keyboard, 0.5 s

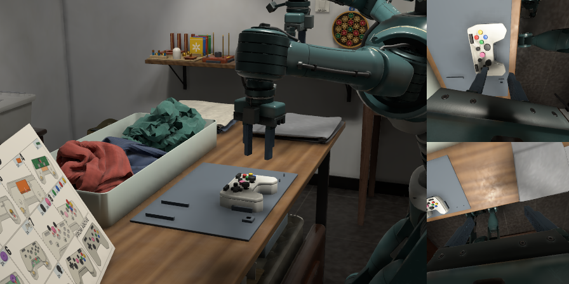R 238 251 1707, 0 100 0, 37 0 93, 110. L 101 416 1300, -1 100 0, 80 1 -59, 44. Base. Camera 1381, 0 29 96, 100 1 0

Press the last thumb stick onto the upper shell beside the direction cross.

L> d10 r24 s4 z15
